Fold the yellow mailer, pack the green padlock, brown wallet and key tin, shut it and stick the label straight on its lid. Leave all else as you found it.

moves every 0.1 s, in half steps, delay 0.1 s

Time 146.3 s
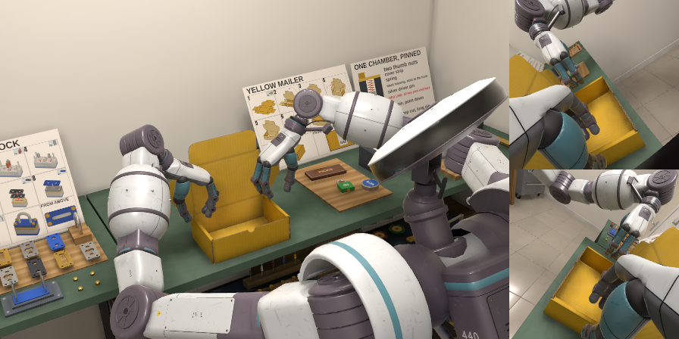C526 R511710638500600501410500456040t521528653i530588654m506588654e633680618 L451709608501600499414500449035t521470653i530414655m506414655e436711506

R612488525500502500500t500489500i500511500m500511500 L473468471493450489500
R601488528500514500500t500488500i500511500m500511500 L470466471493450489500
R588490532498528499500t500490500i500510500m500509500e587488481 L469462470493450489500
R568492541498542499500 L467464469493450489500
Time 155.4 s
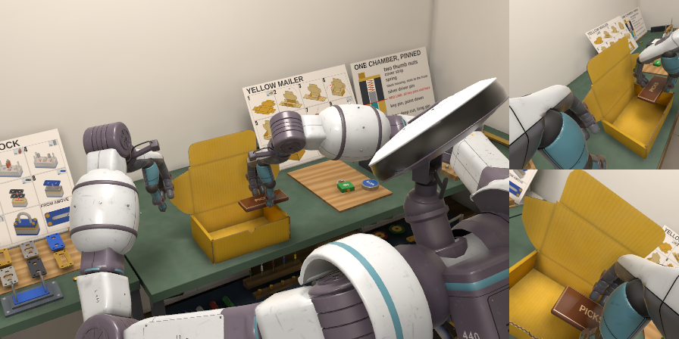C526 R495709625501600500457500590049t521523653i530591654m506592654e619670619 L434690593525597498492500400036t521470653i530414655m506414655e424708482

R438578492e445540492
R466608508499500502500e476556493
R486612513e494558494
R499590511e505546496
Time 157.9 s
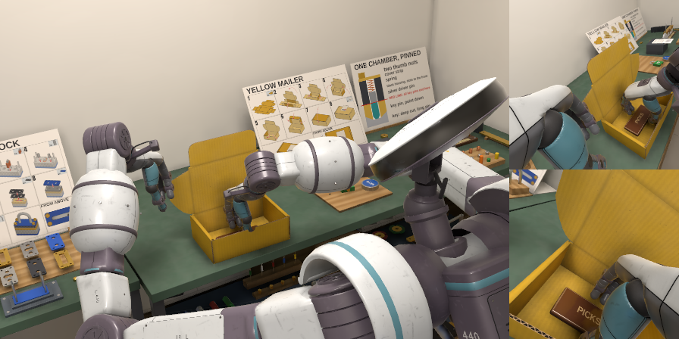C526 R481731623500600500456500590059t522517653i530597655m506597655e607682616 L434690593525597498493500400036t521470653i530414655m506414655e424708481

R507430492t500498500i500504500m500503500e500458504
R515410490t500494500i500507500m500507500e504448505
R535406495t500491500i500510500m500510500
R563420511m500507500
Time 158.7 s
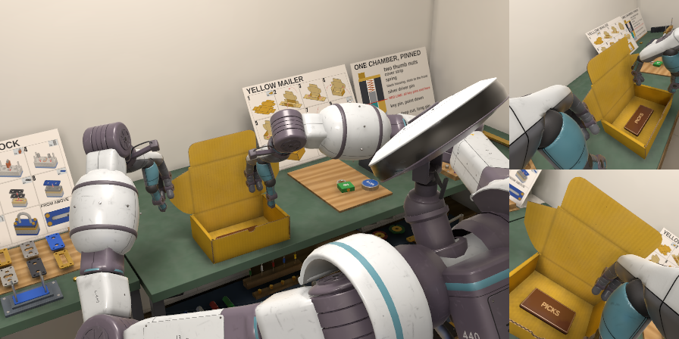C526 R500706626500600500456499590078t521509653i530607655m506607655e622670619 L435689593526597498493500400036t521470653i530414655m506414655e424708481

R606498544e609504491
R605496546e607500485
R604498548e608500481
R603498550e603500476
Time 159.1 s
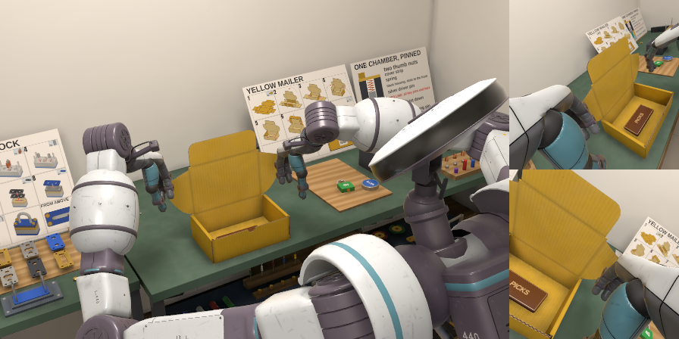C526 R521706635500600500456500590078t521509653i530607655m506607655e645670617 L434690593526597498493500400036t521470653i530414655m506414655e423708481

R603502554e601502473
R597502560e590502471
R592504569e581502471
R585506576e571502472
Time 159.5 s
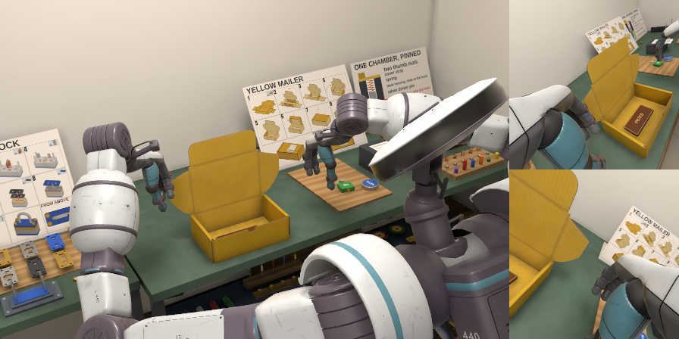C526 R541706646500600500456500590078t521509653i530607655m506607655e665670612 L435689593526597498493500400036t521470653i530414655m506414655e424708481

R583508580e562502473
R581506583e557502473
R580506582e549502475
R580508582e546502476
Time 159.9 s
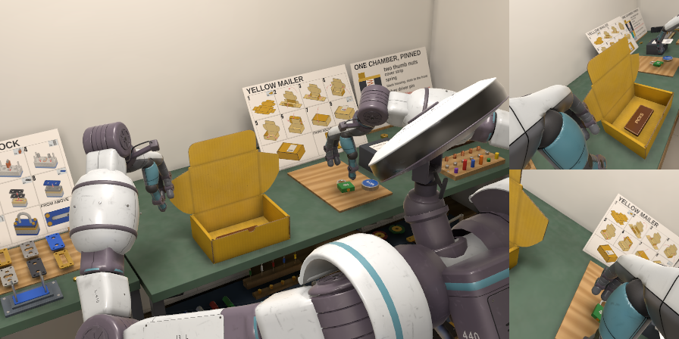C526 R558707662500600500456501590078t521509653i530607655m506607655e678670606 L434689593525597498493500400036t521470653i530414655m506414655e423708481

R581508581e537502480
R580508582e534502480
R571522577e528504484
R555550569
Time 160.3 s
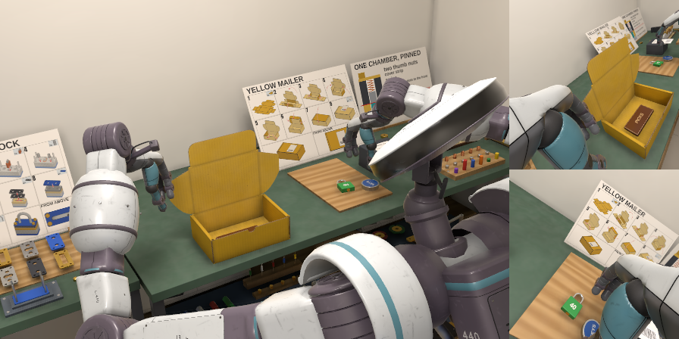C526 R574709678500600499456501590078t521509653i530607655m506607655e685671602 L434689593525597498493500400036t521470653i530414655m506414655e424708481

R537554549
R516534525
hold
hold
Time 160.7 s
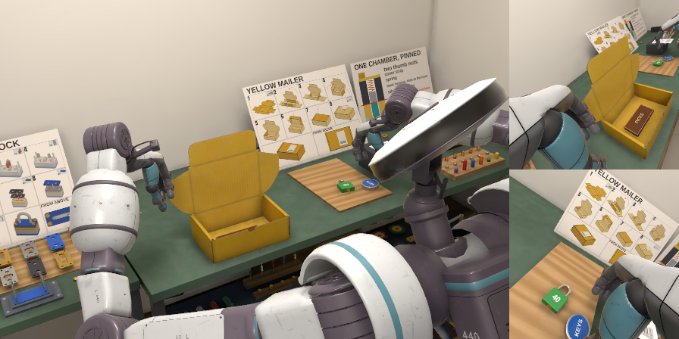C526 R580717687500600499456501590078t521509653i530607655m506607655e688673600 L435690593525597498493500400036t521470653i530414655m506414655e423708481

hold
hold
hold
R503534499
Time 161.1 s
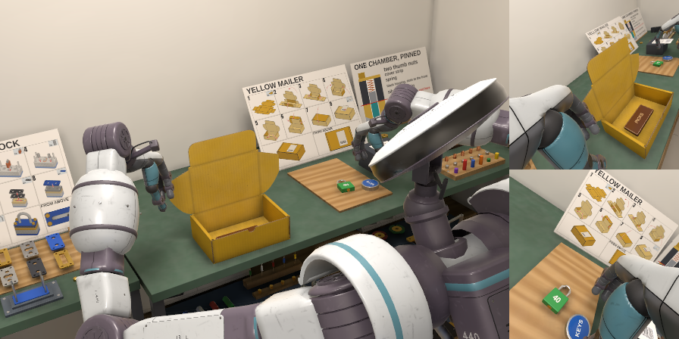C526 R580717686500600500456500590078t521509653i530607655m506607655e688673600 L434689593525597498493500400036t521470653i530414655m506414655e423708481

R506564497
R508578498
R505566499502500501500
R501550498
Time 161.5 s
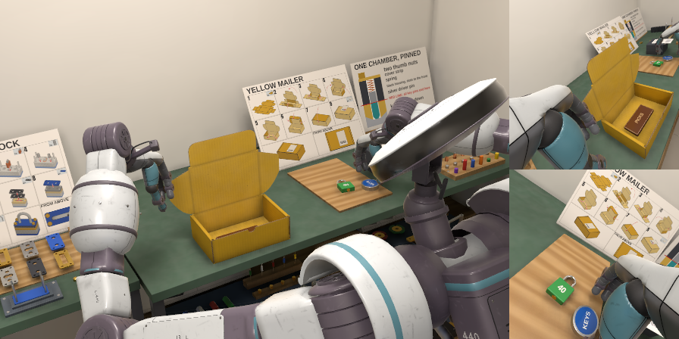C526 R581728686500600500456500590078t521509653i530607655m506607655e689676600 L434689593525597498493500400036t521470653i530414655m506414655e423708481

R499536497
R500518500
hold
hold
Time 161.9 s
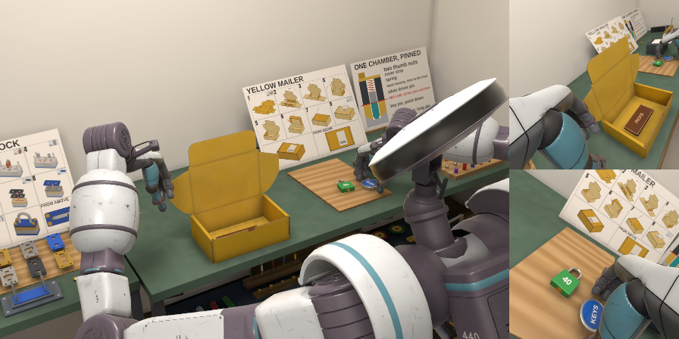C526 R581734686500600500456500590078t521509653i530607655m506607655e689679599 L434689593525597498493500400036t521470653i530414655m506414655e423708481

Rt500503500i500499500m500498500
Rt500506500i500495500m500495500
hold
Rt500505500i500495500m500495500
Rt500504500i500495500m500495500
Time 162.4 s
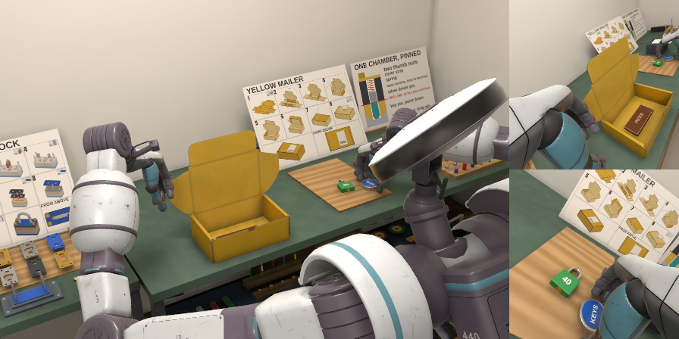C526 R581734686500600501456500590070t522513653i530603655m506603655e689679599 L434689593525597498493500400036t521470653i530414655m506414655e423708481

Ri500495500m500495500
Rt500503500i500495500m500495500
Rt500504500i500495500m500495500
Ri500495500m500495500
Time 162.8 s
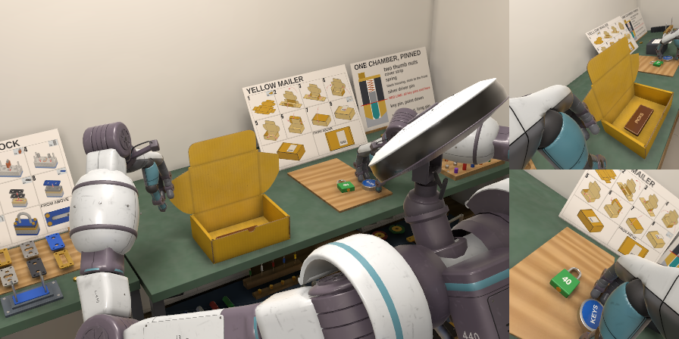C526 R581734686500600501456500590060t522517653i530598655m506597655e689679599 L434689593525597498493500400036t521470653i530414655m506414655e423708482

Rt500504500i500495500m500495500
Rt500504500i500494500m500495500
Rt500504500i500494500m500495500
Rt500499500i500499500m500495500
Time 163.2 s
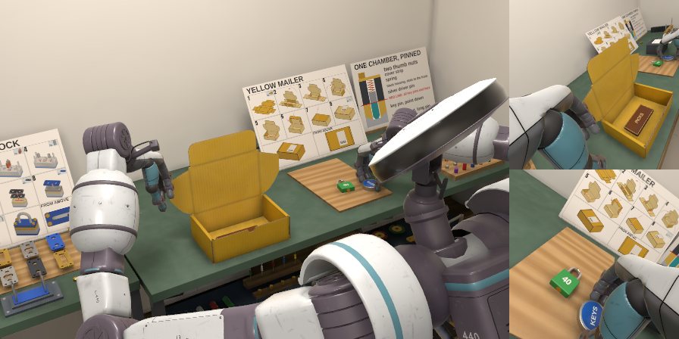C526 R581734686500600501456500590050t522521653i530592655m506591655e689679599 L434689593525597498493500400036t521470653i530414655m506414655e423708481

Rt500506499i500496499m500499499
Rt501518497i500490498m500496498
Rt502529494i500483496m500493497
Rt502530493i500481495m500491497
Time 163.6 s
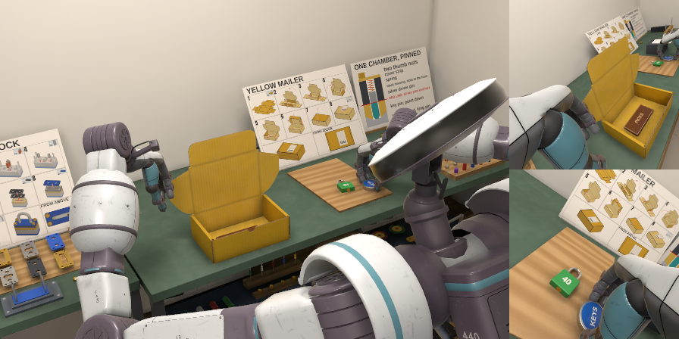C526 R581734686500600500456500590047t522522653i530590655m506589654e689679599 L434689593525597498493500400036t521470653i530414655m506414655e423708481

Rt502530493i499480495m500489497
hold
hold
Rt503530493i500480495
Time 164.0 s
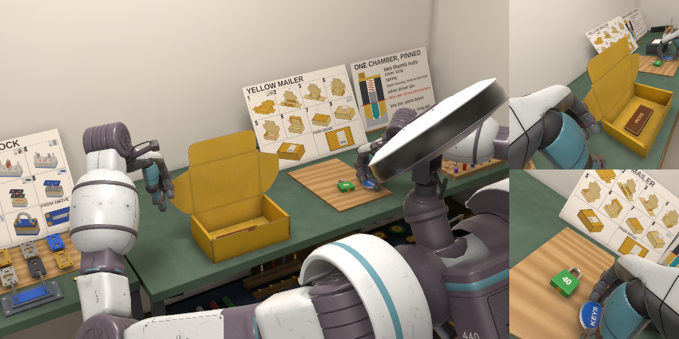C526 R581734686500600501456500590045t521523653i529589654m505588654e689679599 L434689593525597498493500400036t521470653i530414655m506414655e423708481

hold
R500476500e499486502
R500434500e498474503
R492398493e497466505
R483392481e491470508
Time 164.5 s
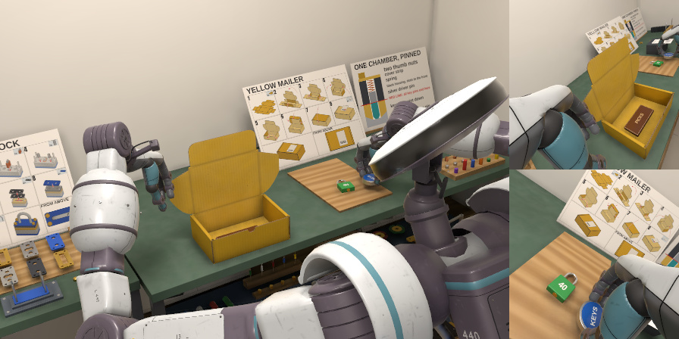C526 R581726686500600501456499590045t521523653i530589654m505588654e689677599 L434689593525597498493500400036t521470653i530414655m506414655e424708481

R464414463e484474512
R442444444
R425476425
R419488419
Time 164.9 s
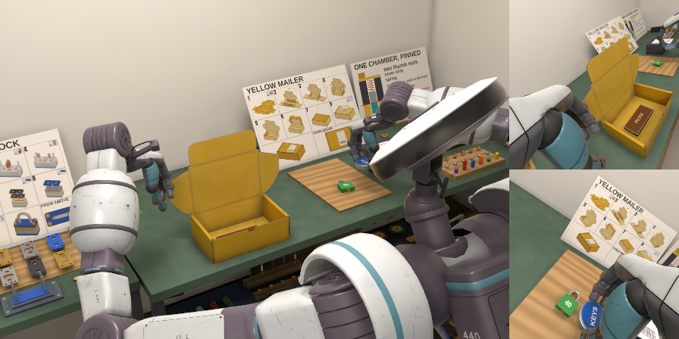C526 R573711677500600501456499590045t521523653i530589654m505588654e687672601 L435689593525597498493500400036t521470653i530414655m506414655e424708481

R419492419e462496522
R420494418e457494524
R422492419e451494525
R419492419e446498527
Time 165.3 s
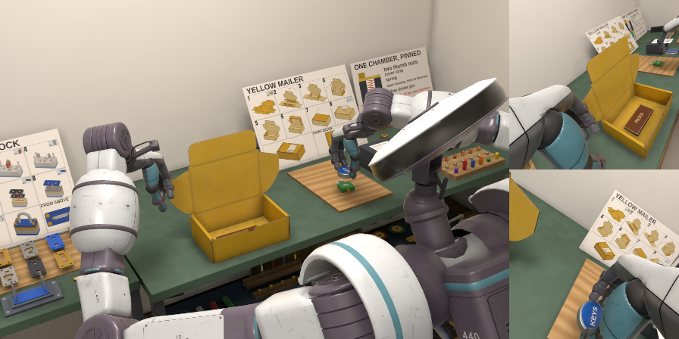C526 R557710661500600501456499590045t521523653i530589654m505588654e680671605 L434689593525597498492500400036t521470653i530414655m506414655e424708481

R417494423e440498528
R414494425e430498529
R408496431e416498530
R402498442e404500530
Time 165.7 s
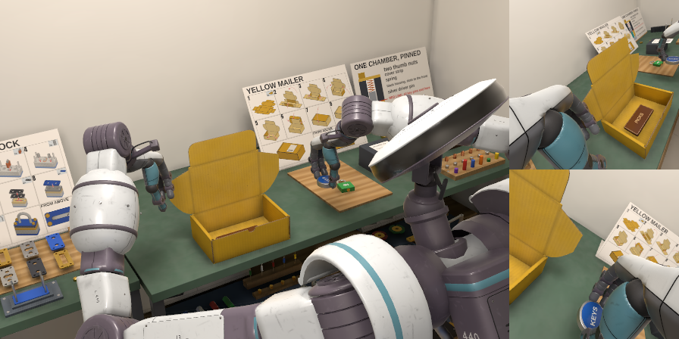C526 R540708646500600501456499590045t521523653i530589654m505588654e668671610 L434689593525597498492500400036t521470653i530414655m506414655e423708482

R398500449e401500528
R396502452e396500525
R397500455e396498521
R397500455e390498515
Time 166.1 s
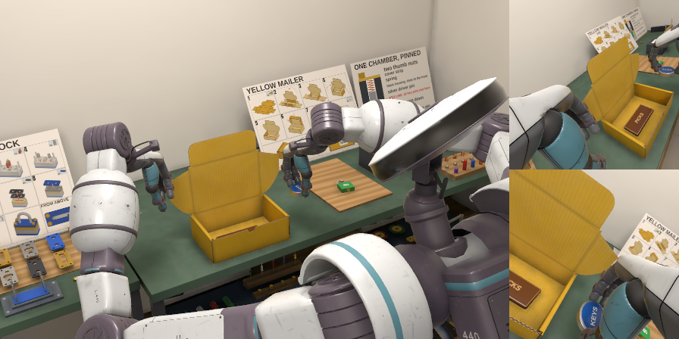C526 R520708636500600501456500590045t521523653i530589654m505588654e649671616 L434690593525597498493500400036t521470653i530414655m506414655e424708481

R395500454e395498511
R394502456e390498506
R404524466e402508502
R421550485
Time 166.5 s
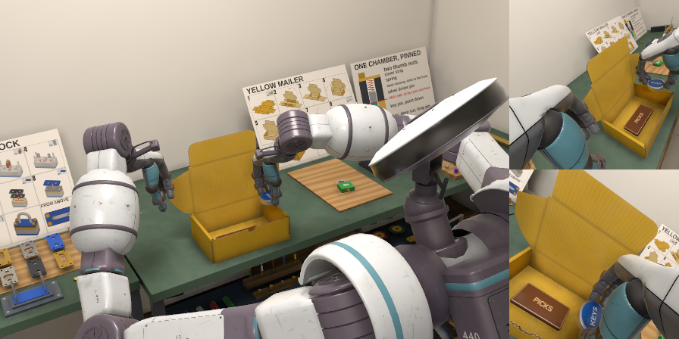C526 R499709627500600500456500590045t521523653i530589654m505588654e627671619 L434690593525597498492500400036t521470653i530414655m506414655e424708481

R449582501
R473598510e484550496
R492594509e500546496
R499568506e506534497
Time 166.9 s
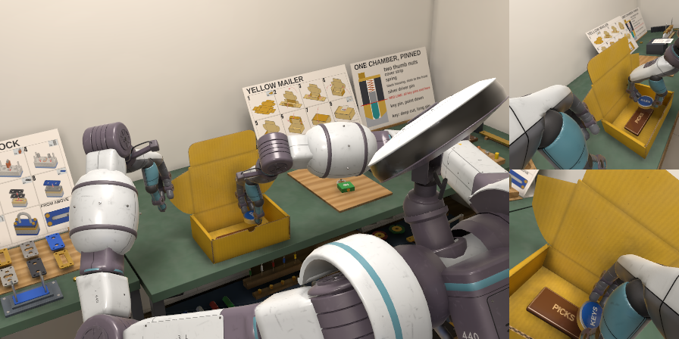C526 R489725627501600500456500590045t521523653i530589654m505588654e615677618 L434690593525597498493500400036t521470653i530414655m506414655e423708481

R502540501
hold
hold
hold
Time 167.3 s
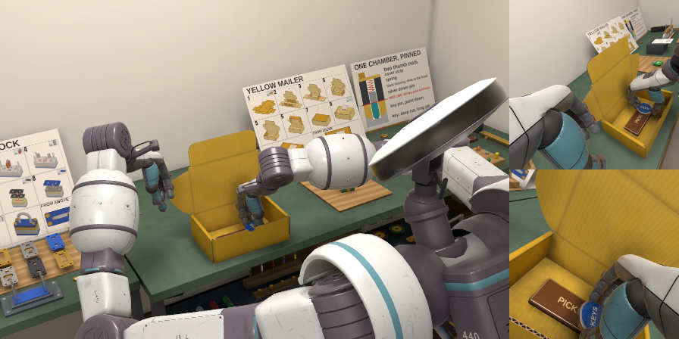C526 R489732627500600501456499590045t521523653i530589654m505588654e616682617 L434689593525597498493500400036t521470653i530414655m506414655e424708481

hold
Rt502523495i499485496m501493498
Rt501508499i500495499m500498499
R500500500t500499500i500501500m500501500
hold
Ri500501500m500501500
Rt500500499m500501500
Rt500498500i500503500m500503500
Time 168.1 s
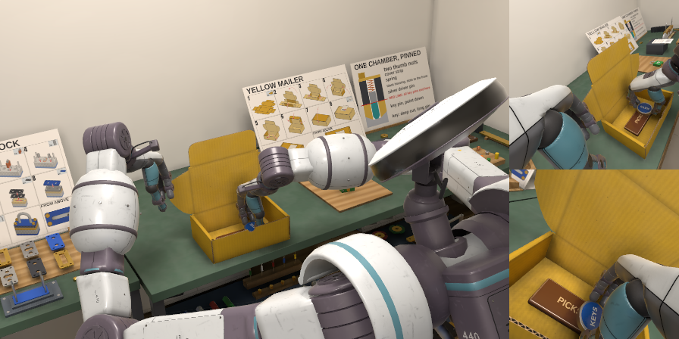C526 R489732628500600501456499590049t521521653i530591655m505590654e616682617 L434689593525597498493500400036t521470653i530414655m506414655e423708481

Rt500495500i500506500m500506500
Rt500497500
Rt500499500
R500496500t500502500i500501500m501501500
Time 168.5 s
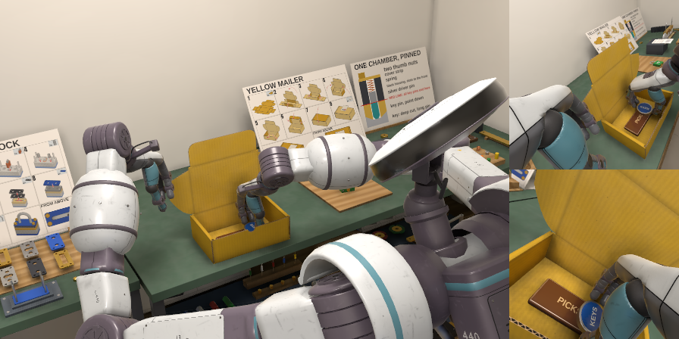C526 R489732628500600501456499590058t521517653i530596655m505595654e616682617 L434689593525597498493500400036t521470653i530414655m506414655e423708481

R501478498m501501500
R502456497
R502440497
R505436496t500498500i500502500m500502500e502464504
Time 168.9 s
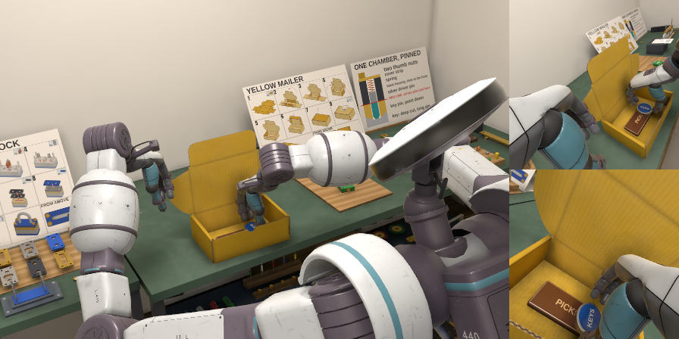C526 R489728627500600501456499590057t521519653i530597655m506597654e616681618 L434690593525597498493500400036t521470653i530414655m506414655e423708481

R520422493t500495500i500505500m500505500e511454504
R540408495t500495500m500505500e532450504
R571424508e567464504
R598454526498498499500e597480500
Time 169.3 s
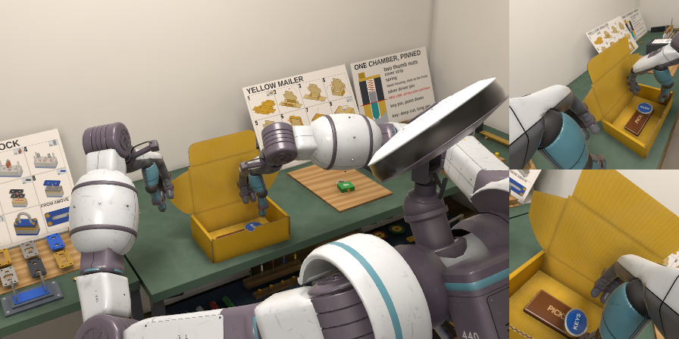C526 R493713626500600501456499590065t521515653i530601655m506601654e619672618 L434690593526597498493500400036t521470653i530414655m506414655e424708481

R612480539498484499500e623496494
R609490544498470499500e634502487
R604498543498456499500e636506479
R599496545498450499500e636506472
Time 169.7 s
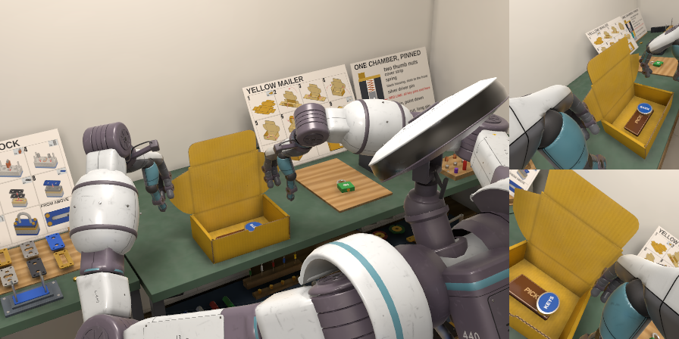C526 R513706632500600501447499585067t521514653i530602655m506602654e641670617 L435690593526597498493500400036t521470653i530414655m506414655e424708481

R598498547498446499500e623508467
R596500553499444502500e613508463
R591504563499444502500
R582508574497446501500
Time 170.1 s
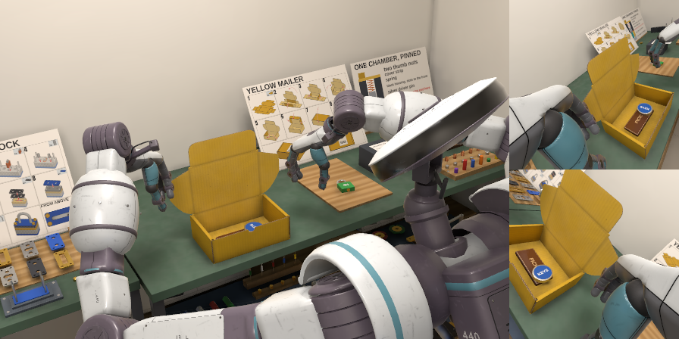C526 R532705641501600501420500560067t521514653i530602655m506602654e665671611 L434689593525597498493500400036t521470653i530414655m506414655e423708481

R569506585498446499500
R560510592498446499500
R554510595500446500500
R554510595500446500500e471512511
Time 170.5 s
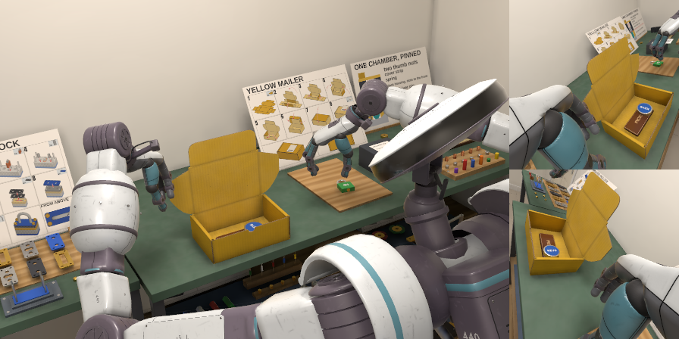C526 R547707657501600501404500526067t521514653i530602655m506602654e674674608 L435689593525597498493500400036t521470653i530414655m506414655e423708482

R554512595500444500500e456508516
R550514593500446500500e441502522
R540540583499454497500
R527558569501466498500
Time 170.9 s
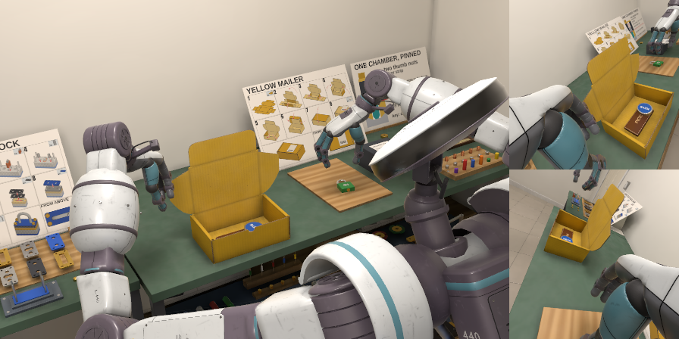C526 R558709675499600500401499488067t521514653i530602655m506602654e666676611 L435689593525597498493500400036t521470653i530414655m506414655e424708481

R514550540502482497500
R504522516502494497500
hold
R499498497
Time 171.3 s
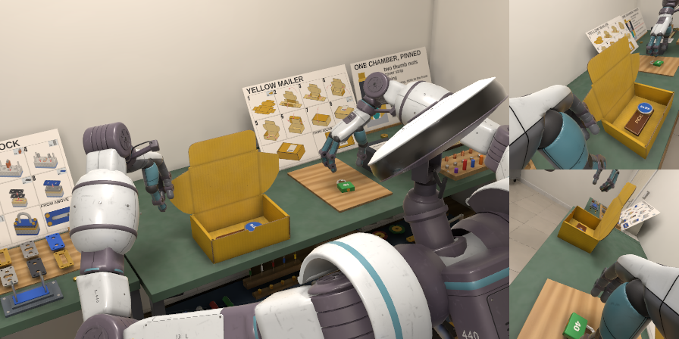C526 R562717685499600500404499473067t521514653i530602655m506602654e658679613 L434690593525597498493500400036t521470653i530414655m506414655e424708481

hold
R501518503500498500500
R502550504500492500500
R503572502500490500500
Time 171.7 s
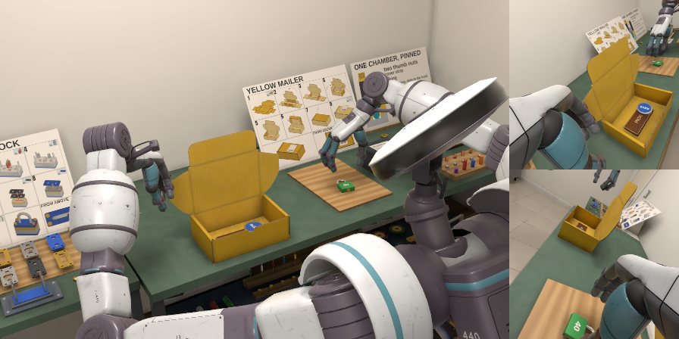C526 R562717685500600501404500473067t521514653i530602655m506602654e657679613 L434689593525597498493500400036t521470653i530414655m506414655e424708481

R502574501e497526498
R502558501500498500500e501514498
R502542501e498512499
R500524500
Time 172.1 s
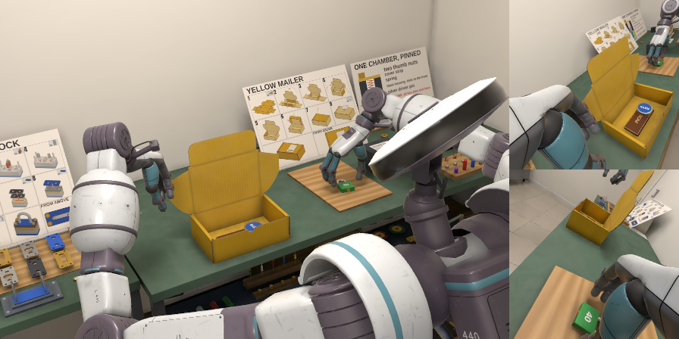C526 R562731685500600500405500468067t521514653i530602655m506602654e656684613 L434690593525597498493500400036t521470653i530414655m506414655e423708481

R500510500
hold
hold
Rt500505500i500496500m500497500
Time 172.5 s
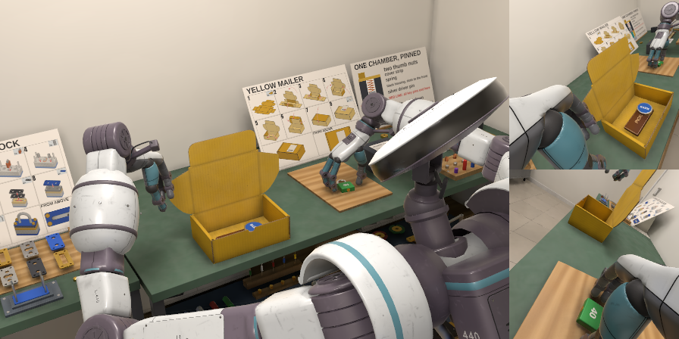C526 R562734685500600500405500468067t521514653i530602655m506602654e656686613 L434689593525597498493500400036t521470653i530414655m506414655e424708481

Rt500506500i500495500m500495500
Rt500506500i500495500
Rt500504500i500495500m500495500
Rt500503500i500495500m500495500
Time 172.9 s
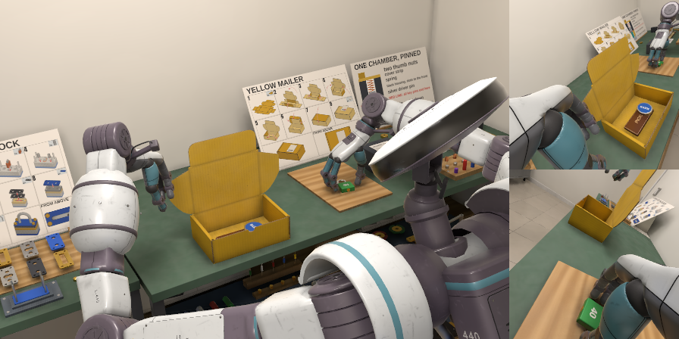C526 R562734685500600500405500468057t521520653i530597655m506597654e656686613 L434689593525597498493500400036t521470653i530414655m506414655e424708481

Rt500503500i500495500m500495500
Rt500503500i500495500m500495500
Rt500504500i500495500m500495500
Rt500504500i500495500m500495500
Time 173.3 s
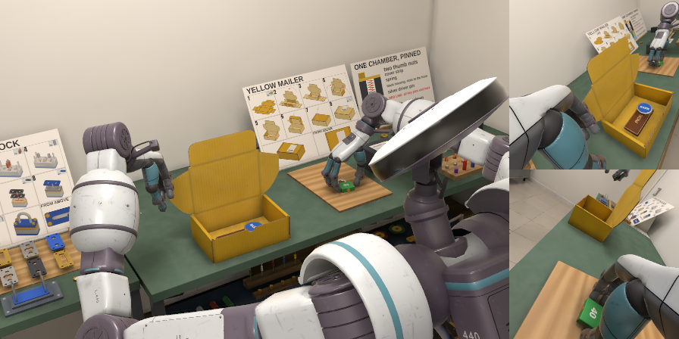C526 R562734685500600500405500468047t522523653i530591655m506591654e656686613 L434689593525597498493500400036t521470653i530414655m506414655e424708481

Rt500504500i500495500m500495500
Rt500504500i500498500m500496500
Ri500497500m500499500
Rt501515497i499490498m500496499
Rt502526493i499483495m500493497
Rt502529492i499482495m500491497
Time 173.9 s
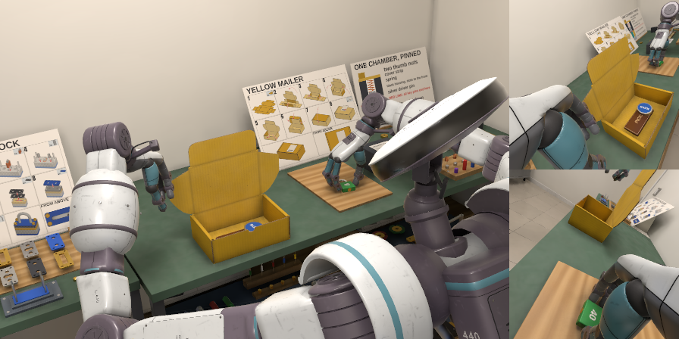C526 R562734685500600500405500468039t522527653i530586655m506587655e656686613 L434689593525597498493500400036t521470653i530414655m506414655e424708481

Rt502529492i500480494m500489497
hold
hold
R500456500t503529492
R499412497
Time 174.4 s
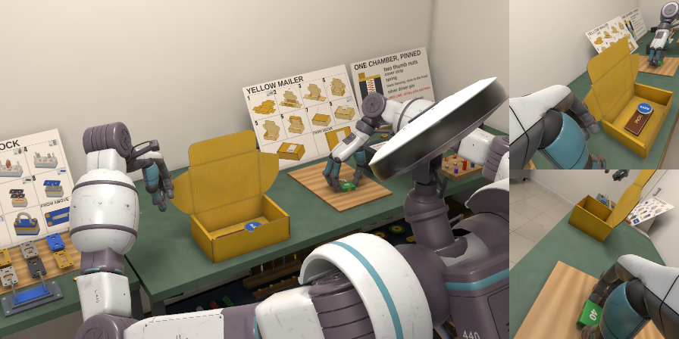C526 R562734685500600500405500468038t521528653i530586654m506586654e656686613 L434689593525597498493500400036t521470653i530414655m506414655e424708481

R491386488500508500500e513454501
R485400470500518500500e526458499
R472428449500530500500
R462458430500536500500
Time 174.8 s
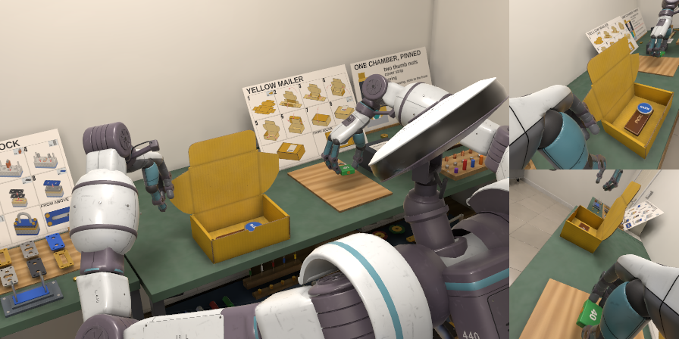C526 R561716683500600500404500474038t521528653i530586654m506586654e659678613 L434690593526597498493500400036t521470653i530414655m506414655e424708481

R455482417500538500500
R454488411499538502500
R452492410499540502500e541488484
R452492410499540502500e529484489
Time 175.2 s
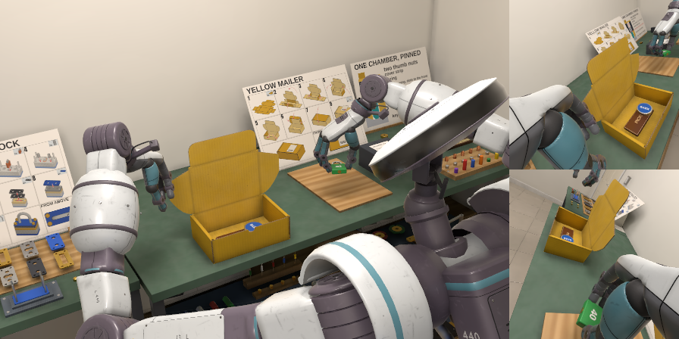C526 R553710668501600501400501499038t521528653i530586654m506586654e669677610 L435689593526597498493500400036t521470653i530414655m506414655e424708481

R449492411499538502500e517484494
R446492414499538502500
R438494423499538502500
R428496433499540502500
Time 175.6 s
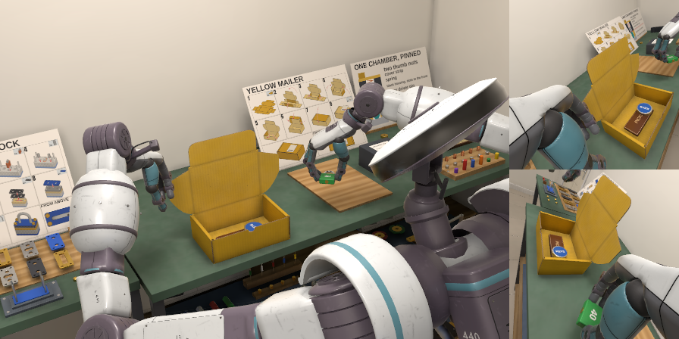C526 R543709650501600500404501526038t521528653i530586654m506586654e672674608 L435689593526597498492500400036t521470653i530414655m506414655e424708481

R417498443499538502500
R410500451502538501500e422490527
R409500457502540501500e415488527
R408500459500540500500e402488527
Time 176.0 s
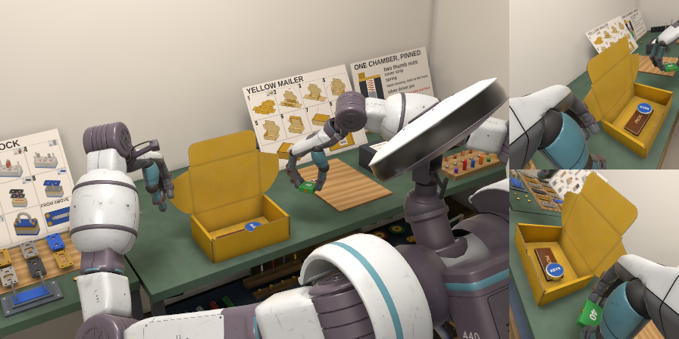C526 R527708638500600500414500551038t521528653i530586654m506586654e662673613 L434689593525597498493500400036t521470653i530414655m506414655e424708481

R408500459500540500500e394492524
R407500458500538500500e387492521
R407500456502540501500e378492516
R408498459503540499500e377490510
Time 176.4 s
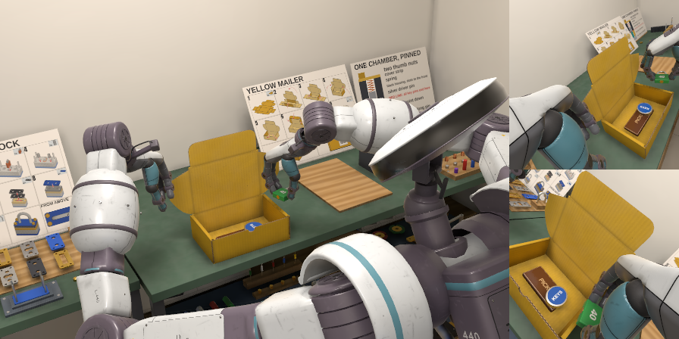C526 R509708630500600500431500573038t521528653i530586654m506586654e641671617 L434690593525597498492500400036t521470653i530414655m506414655e424708481

R408500459501538498500e367490502
R407500458501532498500e367490495
R401502455501520498500e374494490
R400510457e386498486
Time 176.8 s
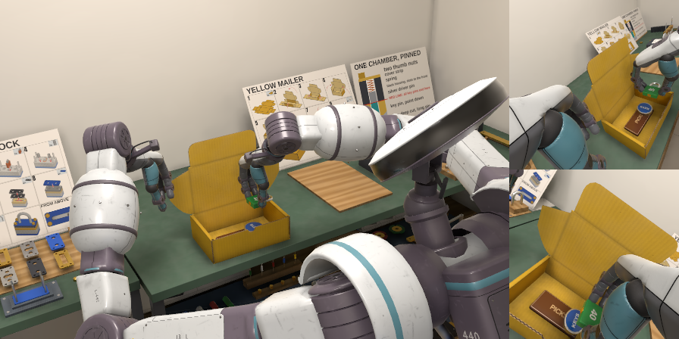C526 R490708622500600500452500588038t521528653i530586654m506586654e616669618 L434689593525597498493500400036t521470653i530414655m506414655e424708481

R409534469e408512484
R427562486e435528486
R457592503e467548490
R480604511e490554494
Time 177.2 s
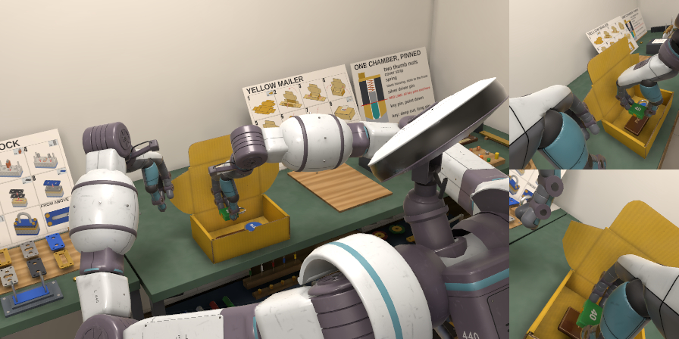C526 R472714616501600500455500590038t521528653i530586654m506586654e597671615 L434689593525597498493500400036t521470653i530414655m506414655e423708481

R496586511e502546497
R501558505e505532499
R502526501e503514499
hold
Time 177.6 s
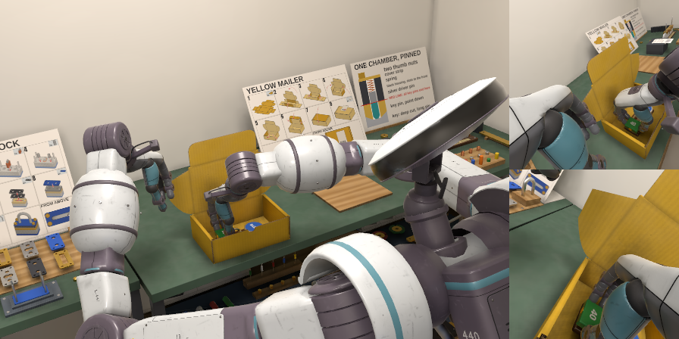C526 R470731618501600500455500590038t521528653i530586654m506586654e595679614 L434690593525597498492500400036t521470653i530414655m506414655e424708481

hold
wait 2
Rt501515497i500490498m500495498
Rt501500500i500499500m500499500
Rt500499500i500501500m500501500
